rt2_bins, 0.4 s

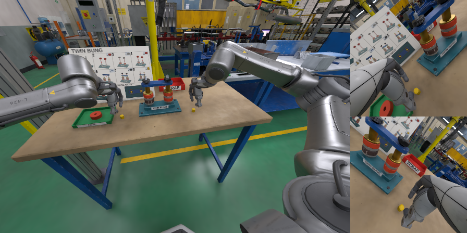R 586 -273 54, 0 0 -100, 100 1 0, 17, tips 16 27 122, 18 75 124, 7 47 80, -11 43 71. L 643 87 54, 0 0 -100, -95 31 0, 17, tips 16 -27 122, 17 -74 124, 7 -47 79, -11 -43 71. Base. Camera 137 -27 370, 74 -24 -63, -30 -95 0

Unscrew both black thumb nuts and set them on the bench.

0 128 128 134 128 128 128 211 128 128 128 128 128 128 128 128 128 128 128 128 128 128 134 128 128 128 212 128 128 128 128 128 128 128 128 129 128 128 128 128 128 128
